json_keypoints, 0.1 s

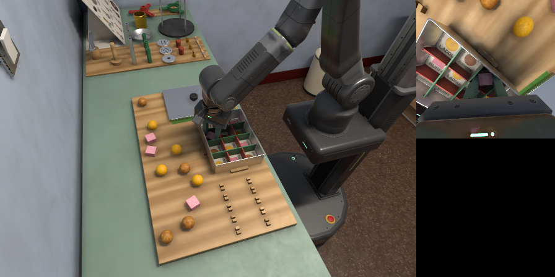R 520 -24 59, 0 0 -100, 73 -68 0, 32. Base. Camera 721 536 749, -21 -61 -77, -96 28 3
{"arm": {"points": [519.7, -23.8, 179.4, 500.6, -6.3, 59.4, 538.6, -41.5, 59.4]}, "base": [0.0, 0.0, 0.000]}

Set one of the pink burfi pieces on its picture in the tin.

{"arm": {"points": [519.6, -23.7, 175.6, 501.0, -6.5, 55.6, 538.0, -41.0, 55.6]}, "base": [-0.1, 0.0, 0.000]}
